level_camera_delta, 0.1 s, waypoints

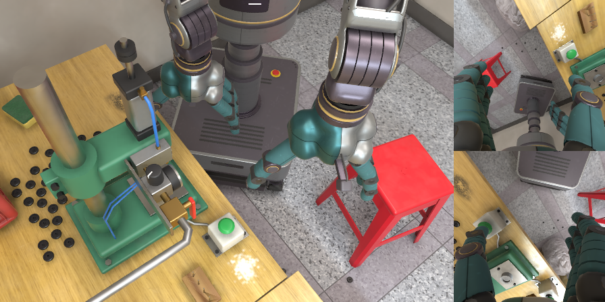R -63 892 683, -4 99 12, 100 4 4, 202, tips 0 -123 230, 37 116 235, 0 116 235, -37 116 235. L 202 755 418, 0 100 -1, -100 -1 -5, 202, tips 0 119 232, 37 -117 234, 0 -117 234, -37 -117 234. Camera 1727, 3 84 54, 100 -3 0

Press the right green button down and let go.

R503508502500499495495t500504502i500500500m500500500r500500500 L500499500501500500499t500500500
